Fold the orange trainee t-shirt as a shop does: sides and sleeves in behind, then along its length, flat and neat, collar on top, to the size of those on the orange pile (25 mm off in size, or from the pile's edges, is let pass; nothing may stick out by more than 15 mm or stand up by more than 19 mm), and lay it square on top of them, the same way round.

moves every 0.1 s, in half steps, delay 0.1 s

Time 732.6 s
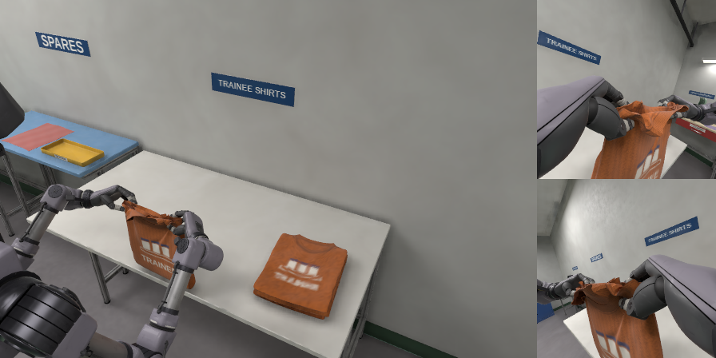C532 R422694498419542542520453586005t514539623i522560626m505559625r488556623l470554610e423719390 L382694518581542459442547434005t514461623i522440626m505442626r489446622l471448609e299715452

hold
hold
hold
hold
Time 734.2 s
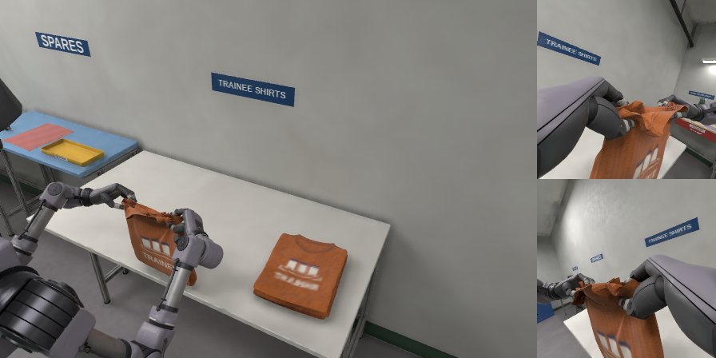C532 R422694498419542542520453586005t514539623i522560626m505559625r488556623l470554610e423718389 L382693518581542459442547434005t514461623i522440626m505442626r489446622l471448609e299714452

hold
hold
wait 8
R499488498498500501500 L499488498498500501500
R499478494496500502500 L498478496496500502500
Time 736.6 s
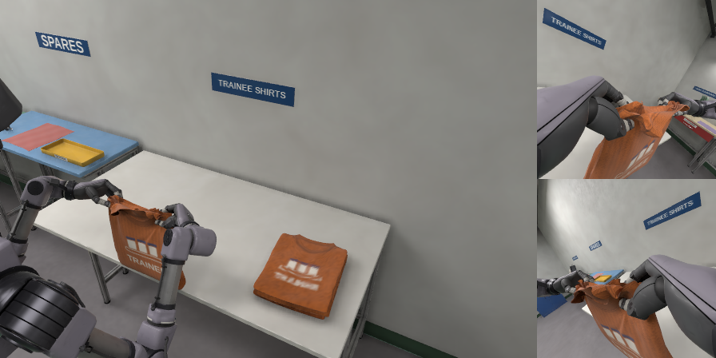C532 R417680484414544527519479596005t513539623i521559625m505559625r488556623l470554610e427717389 L376681502575543451438521424005t514461623i522440626m505442626r489446622l471448609e297715448

R494492476486498504500 L491490475490498507500
R495492478488498503500 L492492477490498507500
R495494483489498505500r501492497l500499500 L494494481490500507500
R494496487491498504500 L495496485494500505500
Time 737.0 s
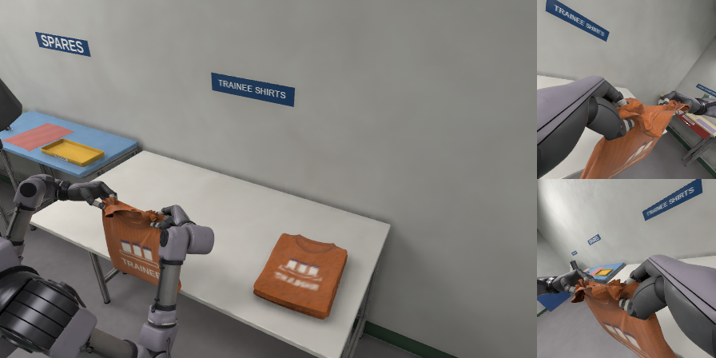C532 R415679479413544522518488598005t513538623i521558625m505559625r489555623l471554610e429716387 L375679497574543448439512422005t514461623i522440626m505442626r489446622l471448609e297716447

R496496491 L495496489495500504500
R498498495496498502500r500495498 L497498493
hold
R502498499
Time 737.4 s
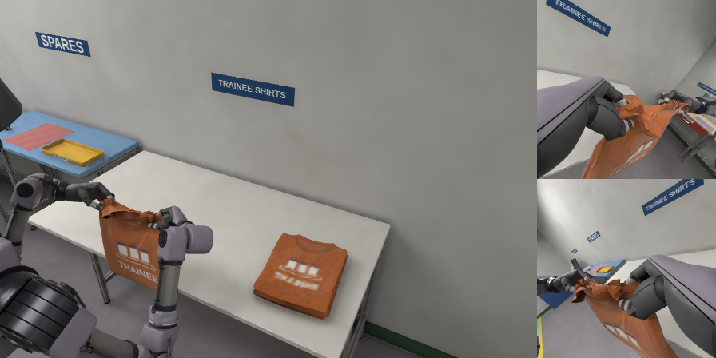C532 R414679477412543519517492598005t513538623i521559625m505558625r489554623l471553610e430716387 L374679495573543448439509422005t514461623i522441626m505442626r489446622l471448609e296716447

hold
R500500500 L500500500498500501500
hold
hold
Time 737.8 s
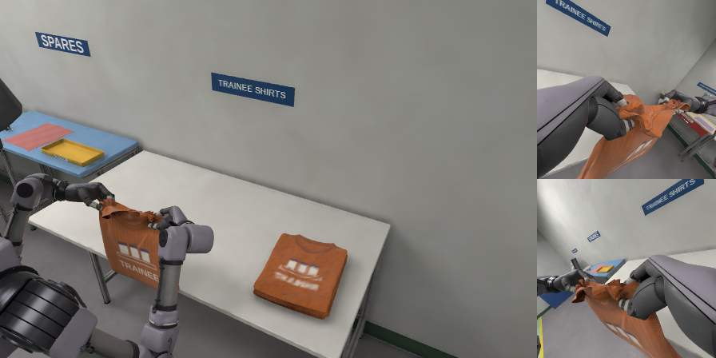C532 R415678477412543519517492598005t513538623i521559625m505558625r489554623l471553610e430716387 L374679495573543447438508422005t514461623i522441626m505442626r489446622l471448609e296716447

hold
B500498500
B502493500
B505485501
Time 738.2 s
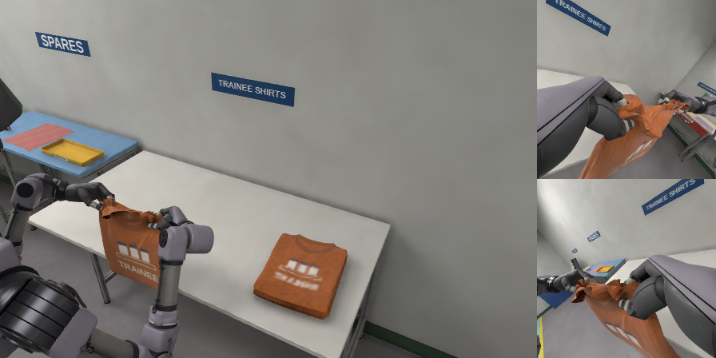C532 R415679477412543519517492598005t513538623i521559625m505558625r489554623l471553610e431716387 L375679495573543447438508422005t514461623i522441626m505442626r489446622l471448609e297716447

B508477501
B510469501
B512462502
B514456502
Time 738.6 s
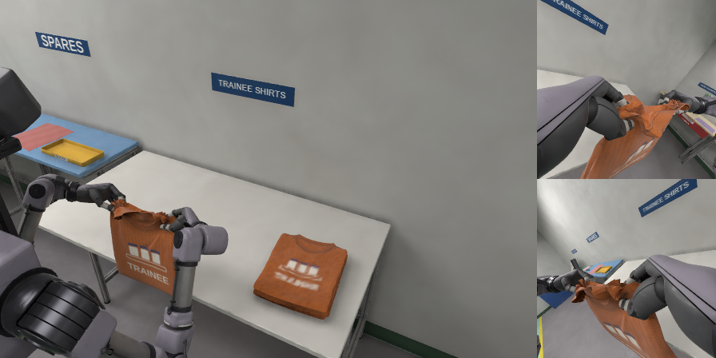C532 R428679476412543519517492598005t513538623i521559625m505558625r489554623l471553610e444716386 L388679494573543448439508421005t514461623i522441626m505442626r489446622l471448609e310716445

B517450502
B519445503
B520440503
B520437503
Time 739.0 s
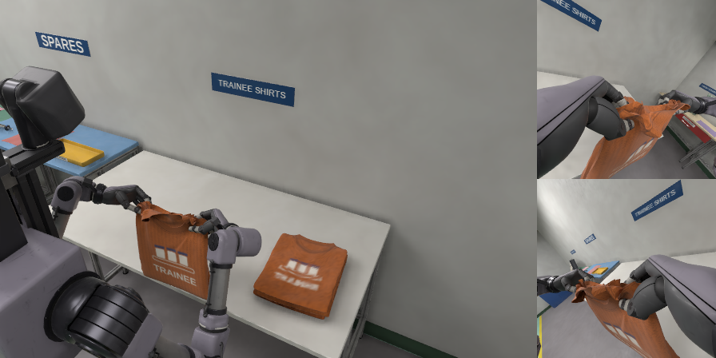C532 R452678474412543518516491598005t513538623i521559625m505558625r489554623l471553610e469716384 L411679492574543448439509421005t514461623i522441626m505442626r489446622l471448609e334716442

B521434503
B522434503
B522433503
B522434503
